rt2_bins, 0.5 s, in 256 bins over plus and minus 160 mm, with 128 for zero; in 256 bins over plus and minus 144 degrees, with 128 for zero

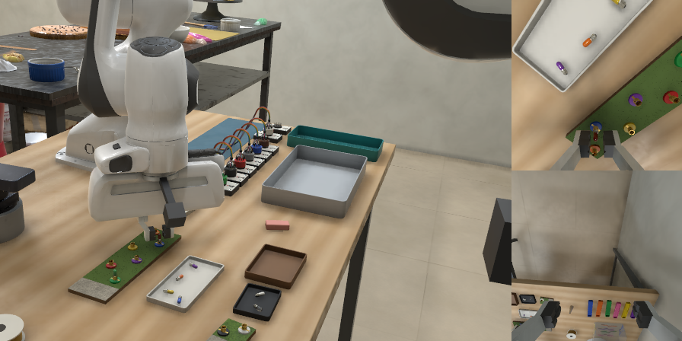R 694 -360 241, 0 0 -100, 0 -100 0, 80. L 266 45 30, 4 -4 -100, -79 -61 -1, 14. Camera 575 -658 444, -21 90 -37, 97 25 7

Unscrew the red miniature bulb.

0 128 128 128 128 128 128 0 128 128 128 128 128 116 210
